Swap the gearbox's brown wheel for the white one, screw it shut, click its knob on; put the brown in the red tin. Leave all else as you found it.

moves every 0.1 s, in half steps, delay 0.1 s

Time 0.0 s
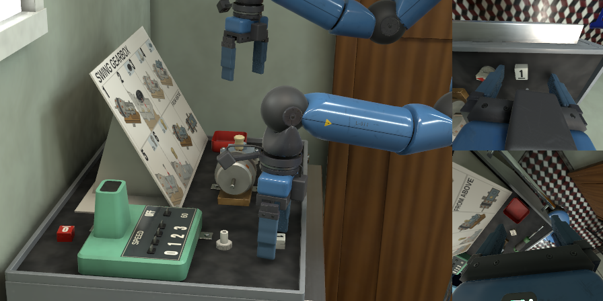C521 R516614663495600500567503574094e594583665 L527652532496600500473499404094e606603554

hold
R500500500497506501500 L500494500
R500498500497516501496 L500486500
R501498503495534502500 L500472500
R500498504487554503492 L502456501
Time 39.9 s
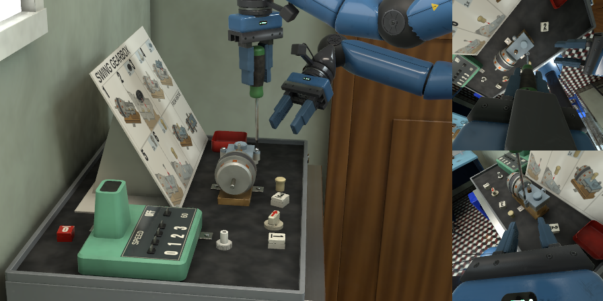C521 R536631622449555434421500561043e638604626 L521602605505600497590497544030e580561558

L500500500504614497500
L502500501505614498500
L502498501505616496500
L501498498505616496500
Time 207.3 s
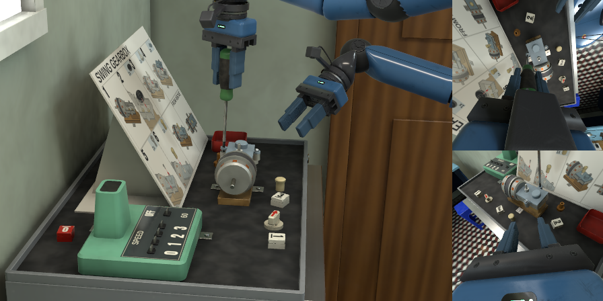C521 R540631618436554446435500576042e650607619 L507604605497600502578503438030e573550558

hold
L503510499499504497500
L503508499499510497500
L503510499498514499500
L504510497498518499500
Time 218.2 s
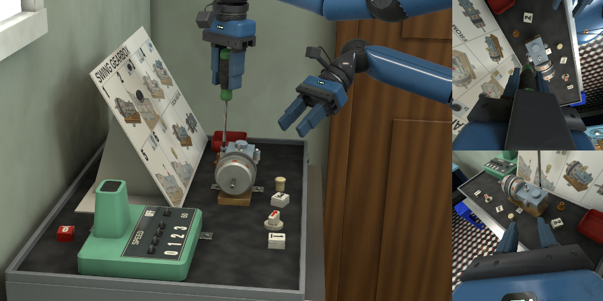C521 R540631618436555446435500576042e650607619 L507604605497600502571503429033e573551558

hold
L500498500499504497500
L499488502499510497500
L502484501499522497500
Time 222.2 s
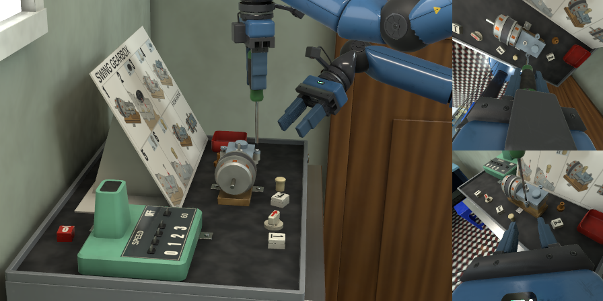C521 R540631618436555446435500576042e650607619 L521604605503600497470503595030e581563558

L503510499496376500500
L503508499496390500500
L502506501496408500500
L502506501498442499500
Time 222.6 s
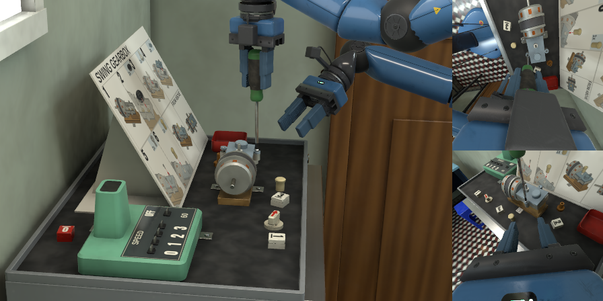C521 R540631618436555446435500576042e650607619 L521604605503600497410504544030e581563558

L502506501498474499500
hold
hold
L500502500502508496500
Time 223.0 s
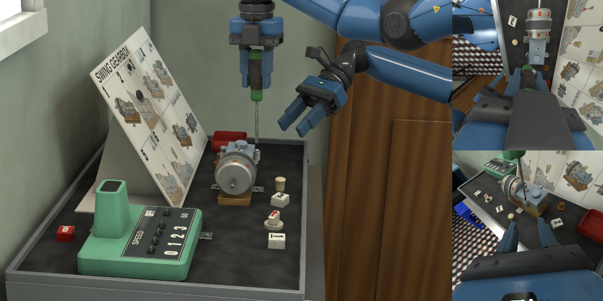C521 R540631618436555446435500576042e650607619 L522604605503600496405504530030e580562558

L499500502502524496500
L499494502501520498500
L501488503
L502488501
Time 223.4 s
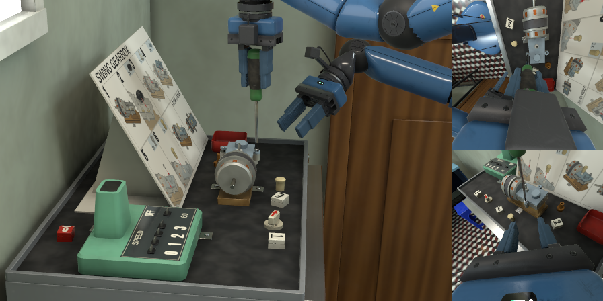C521 R540631619436555446435500576042e650607619 L521604605504600496409505541030e580562558

L500492500500504500500
L500498500501520498500
L500500500503542499500
L500500500504570497500
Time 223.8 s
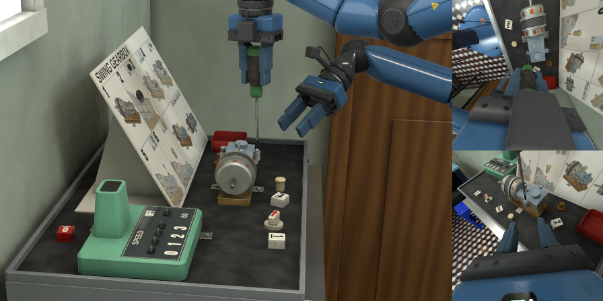C521 R540631619436555446435500576042e650607619 L521603606504600497414505551030e580561559

L500498500504592497500
L500498500504604497500
L503500499505610496500
L503498499505610496500
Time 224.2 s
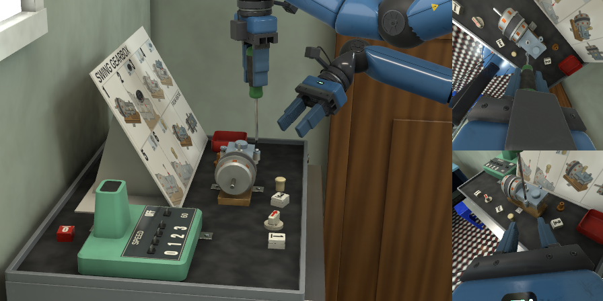C521 R540631619436555446435500576042e650607619 L521603606504600497460504591030e580561558

L501498498504610497500
L500500500504610497500
L502500501505612496500
L502498501505612496500
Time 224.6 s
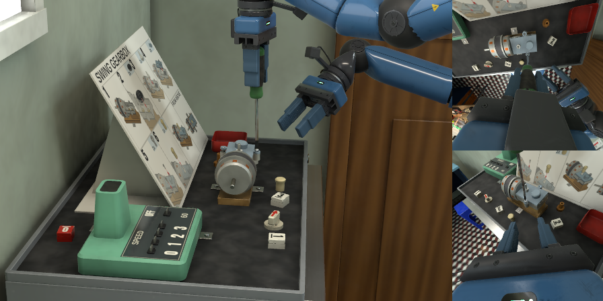C521 R540631619436555446435500576042e650607619 L521603606504600497552501585030e580561558

L501498498505612496500
L501498498505612496500
L501498498504610497500
L501498498504612497500
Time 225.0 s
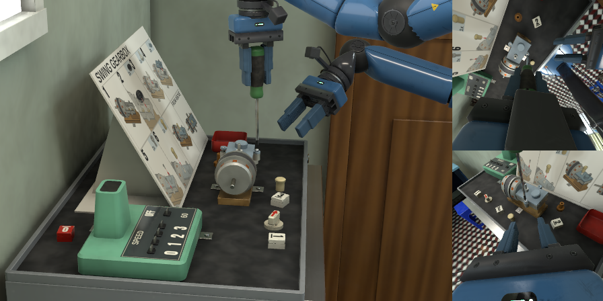C521 R540631619436555446435500576042e650607619 L521603605505600497599496516030e580561558

L502500501505612496500
L500500500505612496500
L500498500505612496500
L501498498506610496500
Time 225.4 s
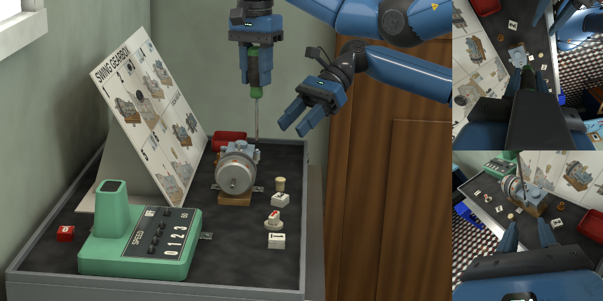C521 R540631619436555446435500576042e650607619 L521603605504600496576494435030e580561558

L501498498506610496500
L500500500504612497500
L500498500504610497500
L500500500504598497500
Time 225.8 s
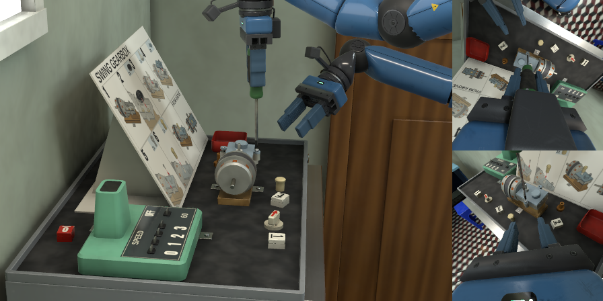C521 R540631619436555446435500576042e650607619 L521603605504600496500496400030e580561558

L500502500504578497500
L501508498503544499500
L502512496501512498500
L504510497500486500500
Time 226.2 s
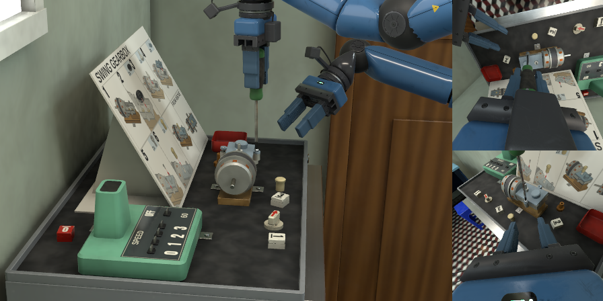C521 R540631619436555446435500576042e650607619 L521604605504600497455499411030e580562558

L504508497497466501500
L504510497497442501500
L504510497497422501500
L504510497495408502500
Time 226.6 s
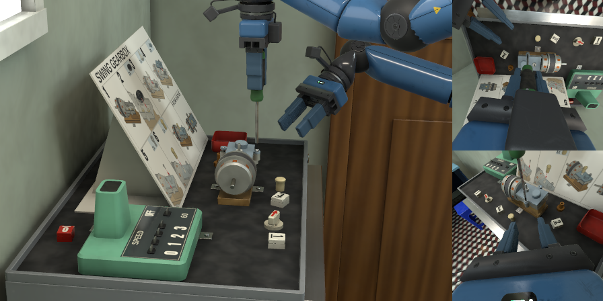C521 R540631618436554446435500576042e650607619 L522604605503600497483498401030e580563558

L503510499496402500500
L503510499496410500500
L503508499496426500500
L503508499496454498500
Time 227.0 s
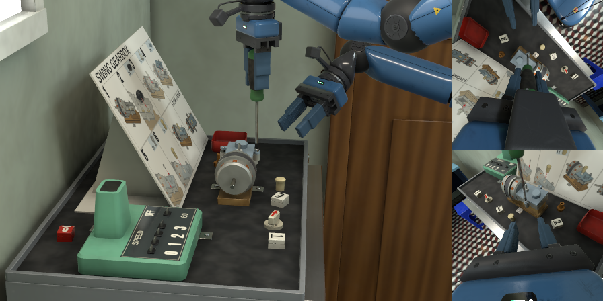C521 R540631618436555446435500576042e650607619 L522604605503600497544496410030e581563558

hold
hold
L504508497498472499500
L504508497498450499500
